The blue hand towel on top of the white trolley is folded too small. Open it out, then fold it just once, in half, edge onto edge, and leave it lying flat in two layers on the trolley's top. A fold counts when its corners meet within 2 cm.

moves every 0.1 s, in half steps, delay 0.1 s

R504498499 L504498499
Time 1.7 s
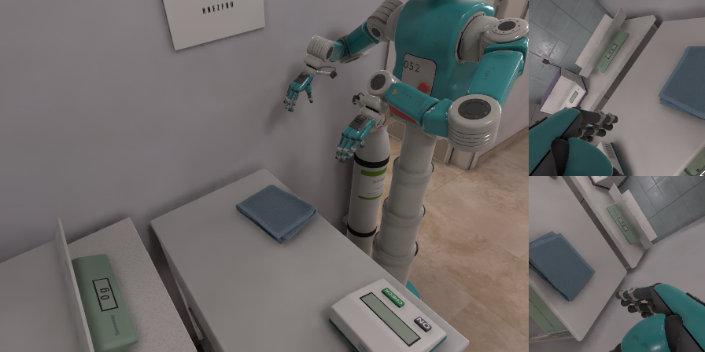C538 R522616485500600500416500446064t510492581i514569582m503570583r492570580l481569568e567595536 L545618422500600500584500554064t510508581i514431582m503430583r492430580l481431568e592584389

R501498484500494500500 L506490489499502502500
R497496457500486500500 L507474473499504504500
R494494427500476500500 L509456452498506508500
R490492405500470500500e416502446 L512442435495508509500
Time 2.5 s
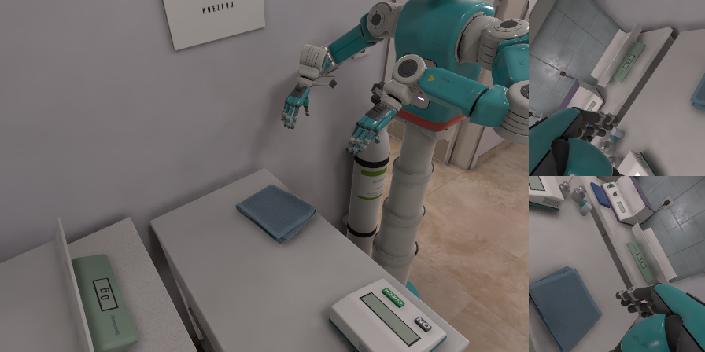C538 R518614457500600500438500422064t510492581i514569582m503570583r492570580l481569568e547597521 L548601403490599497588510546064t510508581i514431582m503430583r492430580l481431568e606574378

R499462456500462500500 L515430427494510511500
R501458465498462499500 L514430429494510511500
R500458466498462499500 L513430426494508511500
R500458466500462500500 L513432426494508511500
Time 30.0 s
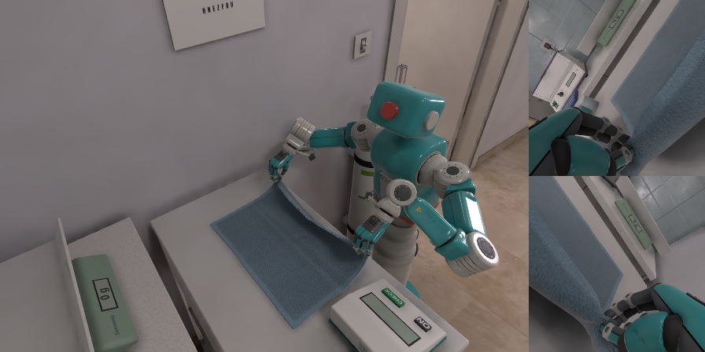C538 R503664456490599493416488447001t511529581i513541583m503539582r492534580l482535572e526663511 L548664386490599493584512553000t511472581i514461583m503463583r492468580l481467572e605658372

R531538520509500486500e513506519 L532538518511500487500
R517520512i500489496e508504509 L520520510
L507506504
Rr500499500
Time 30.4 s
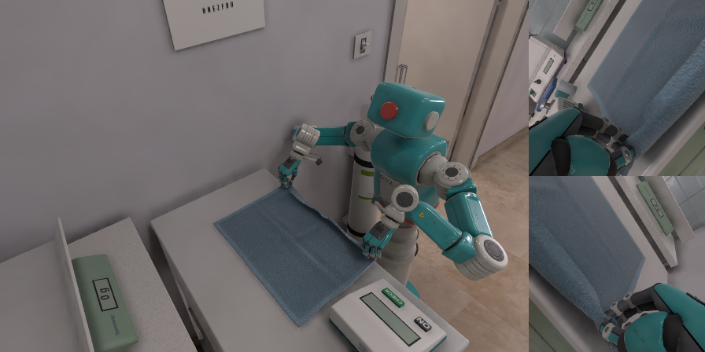C538 R510673461500600500416500446001t511529581i513540583m503538582r492534580l482535572e529664517 L555673390500600500584500554000t511472581i514461583m503463583r492468580l481467572e610661372

L502498501501500498500
L502498501
hold
hold
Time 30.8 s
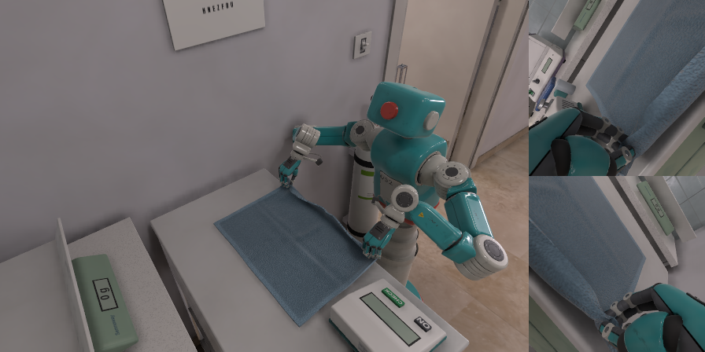C538 R510673461500600500416500446001t511528581i514540583m503538582r492533581l482535572e529664517 L555673390501600501584499554000t511472581i514461583m503463582r492468580l481467572e609661372

hold
hold
R501500503 L501500503
hold
hold
L502498501
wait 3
R506498502500506500500t501512494r500501500 L505500504t500488494i500510496m500504498r500499500
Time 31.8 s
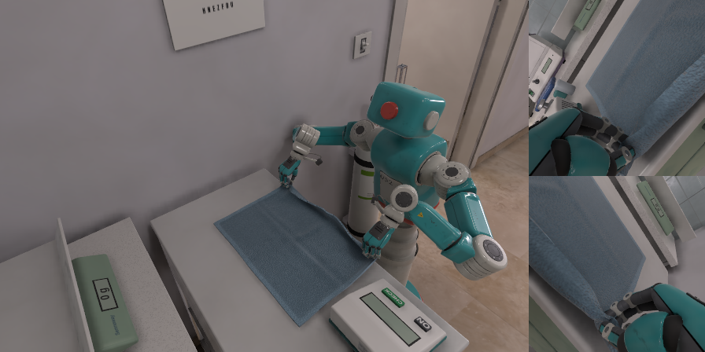C538 R509673461500600500416500446001t511528581i514540583m503538582r492533581l482535572e529664517 L554673390501600501584499554000t511472581i514461583m503463582r492468580l481467572e609661372

R507498504500510500500t500504498i500494498m500499500r500504500l500504500 L507500504t500495498i500505498m500501499r500495500l499496500e505494497
R509500505500512500500t499495500i500500499m500502500r500508500l500507500 L509498505t499505501i500499500m500497500r500491500l500492500
R510498503500514500500t499489501i500504500m500506501r500508499l500509500e495494496 L509498505t498510501i500495500m500494500r500489500l500488500
R510496503500512500500t499488501i500506500m500507500r500509500l500506500e495490496 L507496504t498512501i500494500m500492500r500491500
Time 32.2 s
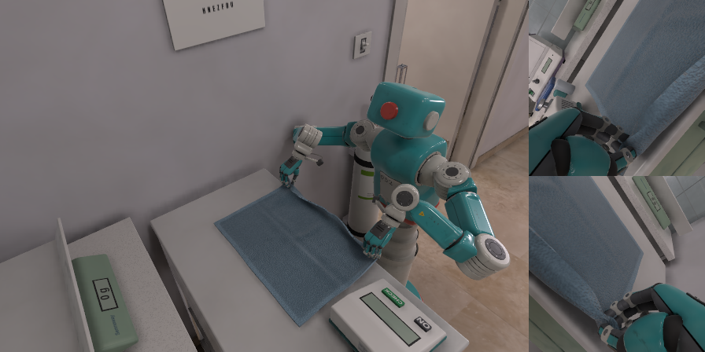C538 R511673461500600500412500453005t510525581i514541583m503540582r492539580l482540572e529664517 L556673391501600501584499554005t511475581i514460583m503460583r492462580l481461572e610660372

R510492503500508500500t500490501i500506500m500506500r500507500l500507500e495490494 L507492504t499509501
R510484503i500504500m500504500r500506500l500506500e495488494 L509482505t500506500i500495500m500495500r500495500l501495500
R504476501t500498500r500503500e492484491 L503474503499500502500e496482499
R486470485499496504500e485484481 L481470494496502505500m500499500e486478498
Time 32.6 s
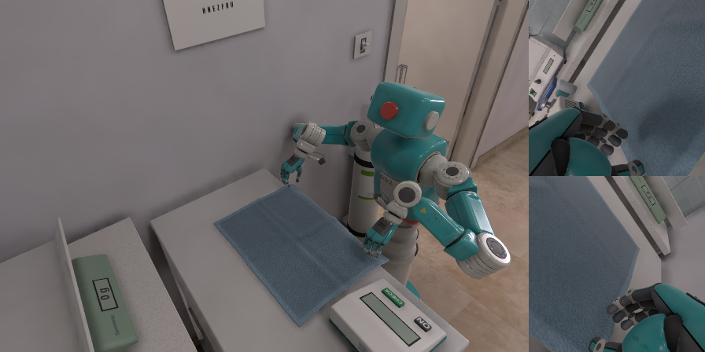C538 R512670462500600500410500457023t510514582i514547583m503547582r492547580l482548572e528661517 L557670392500600500584499554023t510485582i514453583m503453583r492453580l482452572e610659372

R465470464498490508500e479484468 L455470484495504509500
R448478446494486513500 L434478475494506513500
R438488436491486514500 L421488471491506514500
R433498433491488514500 L415500469491508516500
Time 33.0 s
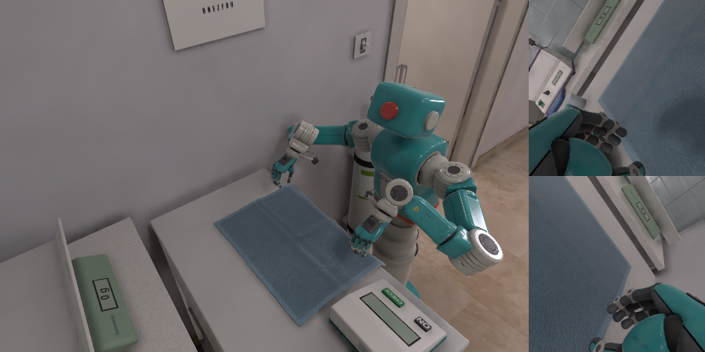C538 R503665453494600496413493451024t510514582i514548583m503547583r492548580l482549572e525658511 L545665388493600497586507551025t510486582i514452583m503452583r492452580l482451572e605656372

R432506430491490514500 L415506469491508516500
R432510430491494514500 L415510469491506516500
R434512431491498514500 L415512469491506516500
R439518435492500512500 L421518471494506513500
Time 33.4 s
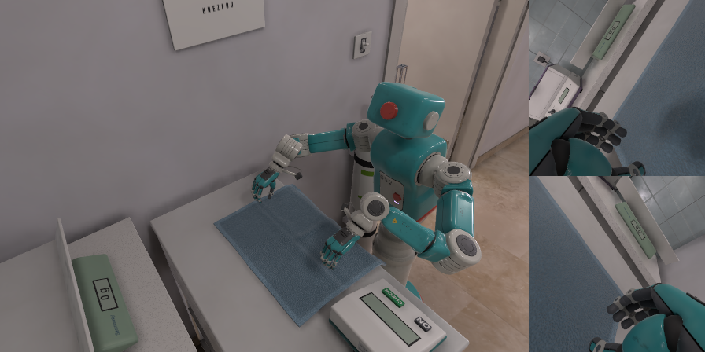C538 R488667438485598490418482446024t510514582i514548583m503548583r492548580l482549572e521661498 L526667381482598491587520546025t510486582i514452583m503452583r492452580l482451572e596658375

R445526441494500511500 L429526473494506511500
R458536455 L445538481
R472544470 L462544488
R488538486 L483536495
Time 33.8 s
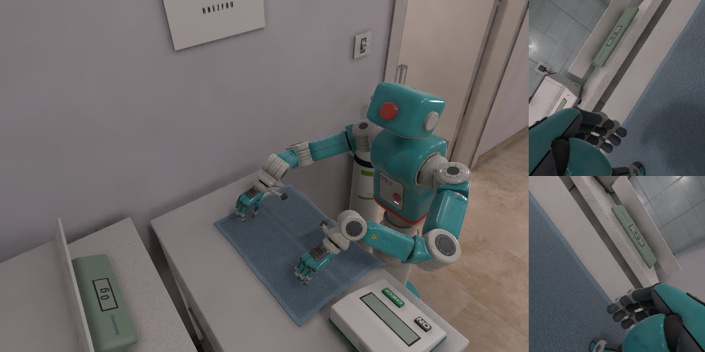C538 R477673426479597487419476447024t510514582i514548583m503548583r492548580l482549572e521662486 L512674375476596489587526542025t510486582i514452583m503452583r492452580l482451572e588660379

R495526494 L494524498499500502500
R490510493497500503500 L488510492499500504500
R477502486496500505500 L472502483498498506500
R463500478494500506500 L458500474497498510500
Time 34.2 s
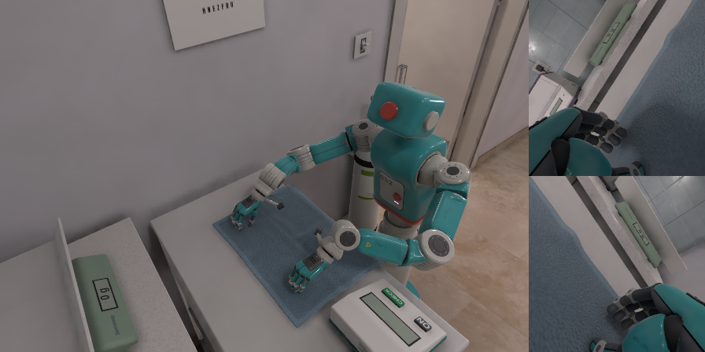C538 R474678423478597486419474447024t510514582i514548583m503548583r492548580l482549572e522664484 L508678373475596488586528542025t510486582i514452583m503452583r492452580l482451572e586663381

R455500475493500508500 L449500469494498511500
R461498477495500509500 L452500472495500509500
R470496482495502509500 L463496478496500507500
R485482493t501499501 L483482488
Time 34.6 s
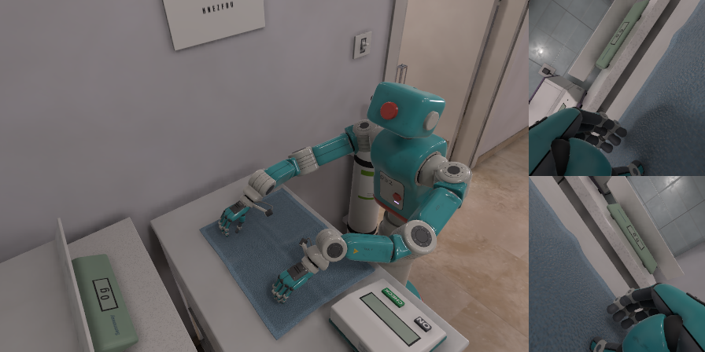C538 R464678418473595483421468448023t510515582i514548583m503548583r492548580l482549572e523661475 L498678367469594485584535542024t510485582i514452583m503452583r492452580l482451572e578660387

R503462505t501495501i500504500m500504500r500504500l500504500 L504464501t500505501i500497500m500496500r500496500l500496500
R528446525 L533446515
R547442544t500496500i500504500m500504500r500504500l500504500 L562442524t500504500i500496500m500496500r500496500l500496500
R559454558501500496500 L579452529503498499500
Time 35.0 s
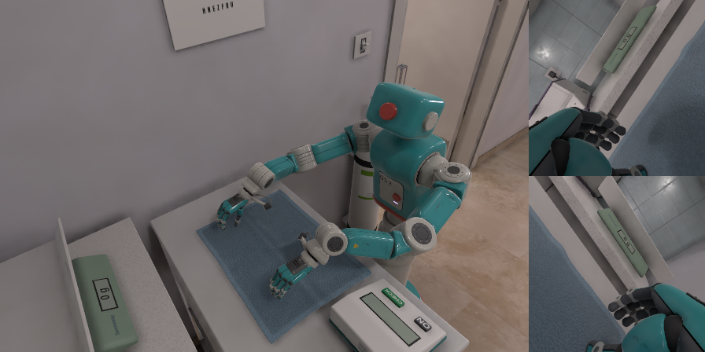C538 R466670420471594482421466449031t510511583i514551583m503551583r492551580l482553572e522659476 L500670367468593484584536541031t510490583i514449583m503449583r492449580l482447573e577657387

R564470564504500493500 L584468533504496493500
R567484567507500490500m500501500 L588486534506496487500e548498469
R570494570508500488500e504502568 L590496535509494486500e551498472
R569498572509500486500 L592498535509494486500
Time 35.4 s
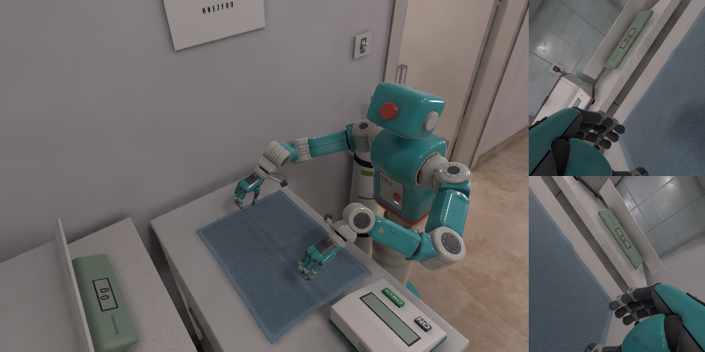C538 R479664434476596485419472448034t510509582i514552583m503553583r492553580l482554572e521661491 L517664374474596486584530545034t510491582i514447583m503447583r492447580l482445573e589658378

R569500572509500486500 L594498536509494486500
R570500570509500486500 L592500535509494484500
R568500570509500486500 L590500535509494484500
R560500563508500488500 L580500532509494486500
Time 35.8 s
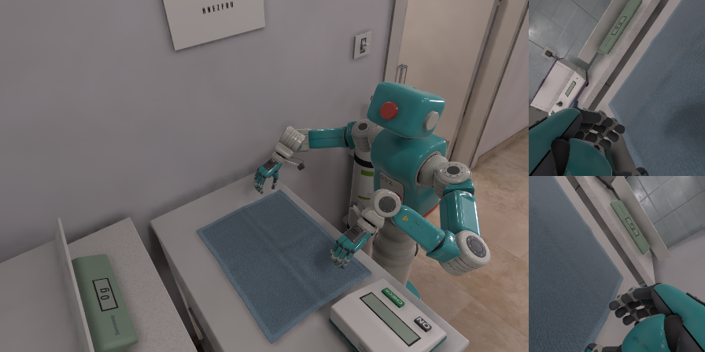C538 R494664450485599491417483447034t510509582i514552583m503553583r492553580l482554572e523660506 L537664381485598491584518551034t510491582i514447583m503447583r492447580l482445573e600658373

R549500551506500489500 L567500525506496487500
R530500531 L539500515
hold
L502500501
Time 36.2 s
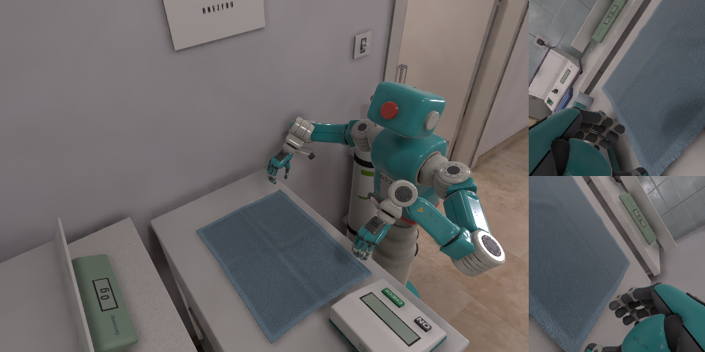C538 R502665459491599494416490447034t510509582i514552583m503553583r492553580l482554572e527658516 L549665386492599495584510553034t510491582i514447583m503447583r492447580l482445573e606657372

hold
R503502499500502500500 L502504501
R505524497500508500500 L501524498
R506546495500516500500 L498546493500502500500
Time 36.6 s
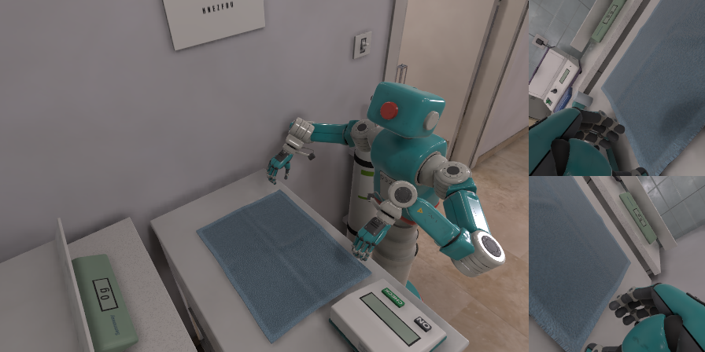C538 R502665458492599494415490448034t510509582i514552583m503553583r492553580l482554572e527658516 L548666386492600495584510553034t510491582i514447583m503447583r492447580l482445573e606657372

R506556495500520500500 L499556491
R506554495500516500500 L499554491500502500500
R505540497500508500500 L499540496
R502526501 L503526499
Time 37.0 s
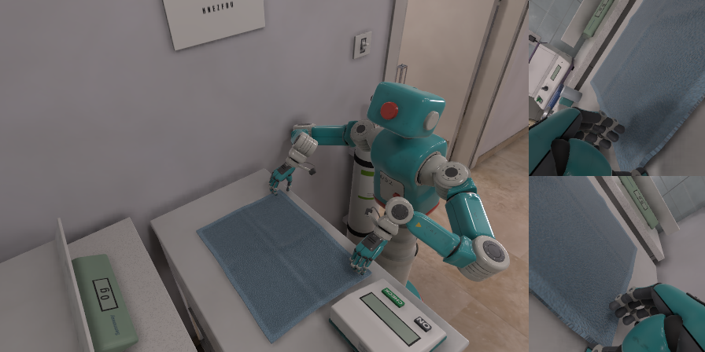C538 R503677457491600496410490458034t510509582i514552583m503553583r492553580l482554572e528662516 L547677384492600495585510552034t510491582i514447583m503447583r492447580l482445573e611662372

R502512501 L502512501
hold
R502502501
Rt500505500i500495500m500495500r500495500l500497500 L502502501t500495500i500505500m500505500r500505500l500503500
hold
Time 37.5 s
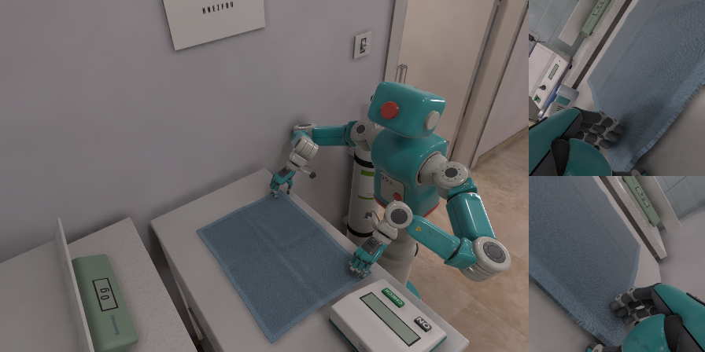C538 R503679457491600496410490458033t510510582i514552583m503553583r492553580l482554572e529664517 L548679384492600495585510552034t510491582i514447583m503447583r492447580l482445573e612663372

Ri500495500m500495500r500495500l500497500 Li500506500m500505500r500505500
Rt500505500i500495500m500495500r500495500l500497500 Lt500495500i500506500m500505500r500505500l500503500
Rt500506500i500495500m500495500r500495500l500497500 Lt500495500i500506500m500505500r500505500
Ri500495500m500495500r500495500l500497500 Li500506500m500505500r500506500l500503500
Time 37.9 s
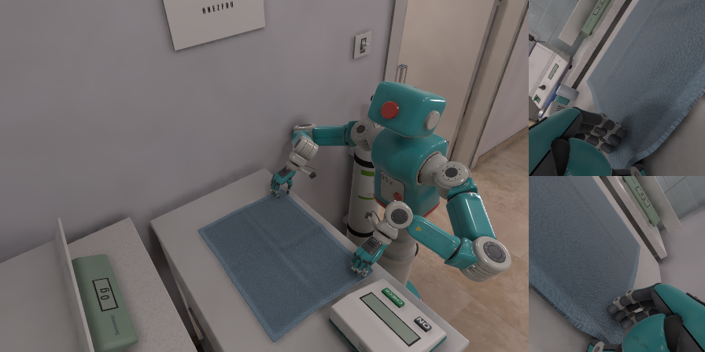C538 R503679457491600496410490458025t510512582i514546583m503547583r492547580l482551572e529664517 L548679384492600495585510552025t510488582i514454583m503453583r492453580l482449573e612663372

Rt500507500i500495500m500495500r500495500l500496500 Lt500501500i500507500m500505500r500506500l500503500
Rt500507500i500495500m500495500r500495500l500495500 Li500507500m500505500r500506500l500503500
Rt500507499i500494500m500495500r500495500l500495500 Li500507499m500505500r500506500l500504500
Rt500508499i500494500m500495500r500495500l500494500 Lt500501500i500508499m500505500r500506500l500505500
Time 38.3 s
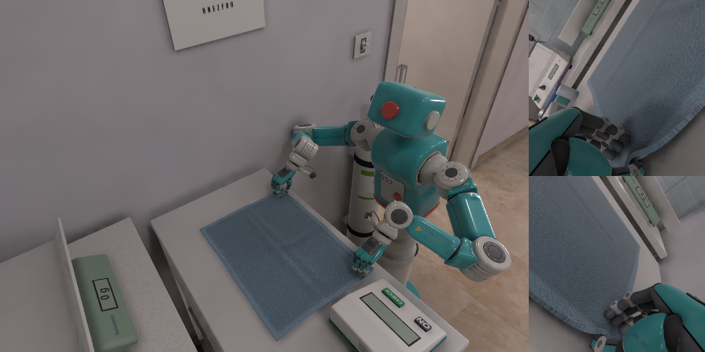C538 R503679457491600496410490458014t510517583i514540583m503541583r492540580l482546573e529664517 L548679384492600495585510552017t510487582i514461584m503460583r492461581l482453573e612663372

Rt500507500i500494500m500495500r500495500l500494500 Li500507499m500505500r500506500l500506500
Rt500506500i500493499m500495500r500495500l500493500 Li499506498m500505500r500506500l500506499
Rt500508500i500492498m500494500r500494500l500493499 Li499505498m500505500r500506499l500506499
Rm500494499r500494500l501493499 Lm500504500l500506500
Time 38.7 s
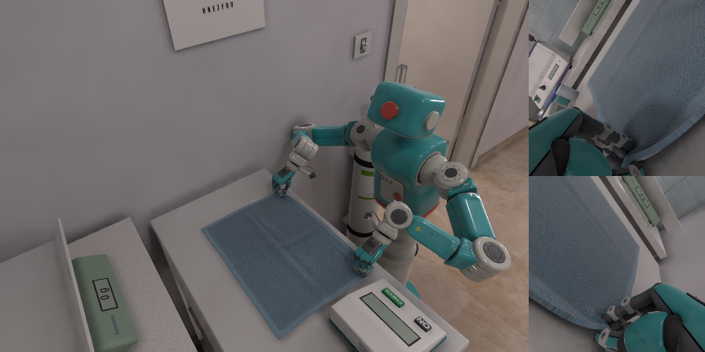C538 R503679457491599496410490458004t510522583i514536584m503536583r492534581l481538573e529664517 L547679384492600495585510552010t510487582i514468582m503467582r492468581l482460572e612663372

Rt500505498i499497499m500493499l501494500 Lt500498500i500501500l500505500
Rt501513496i499493497m500495498 Lt500490499i500501500m500500499l501507500
Rt502521494i498490496m500494497 Lt501483496i499505498m500502499
Rt503528490i498487494m501493496 Lt502478493i499509496m500505498
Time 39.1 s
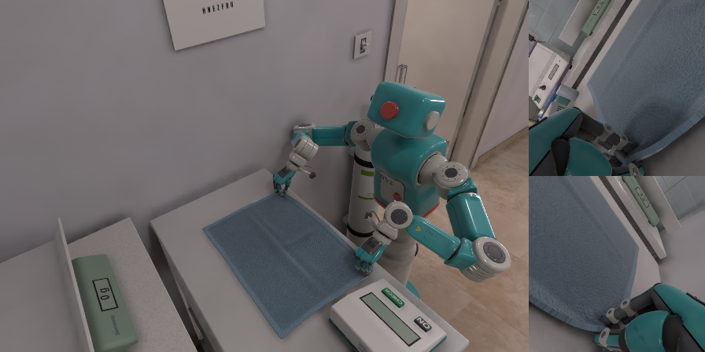C538 R503679457491599496410490458002t509521584i514533583m502532584r492528581l482531573e529663517 L548679384492600495585510552006t510486582i514470582m503470582r492472580l481467572e612663372

Rt503529489
hold
Lt502480493i499510495m501504498
hold
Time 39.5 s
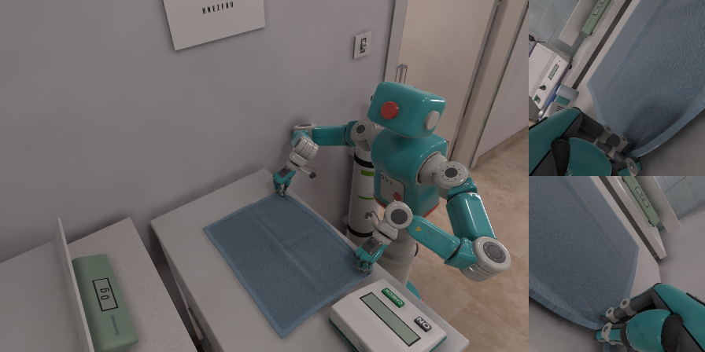C538 R503679457491599496410490458001t510523584i515534583m504533584r492528581l482530572e529663517 L548679384492600495585510552002t510482582i514470582m502471582r492472580l482470572e612663372

Lm501505498
R502500501 L501498503t502480493
R500484500 L499482502
R500462500499498502500 L500458500
R499430497499492504500 L499426497499500504500m500506497e478466495
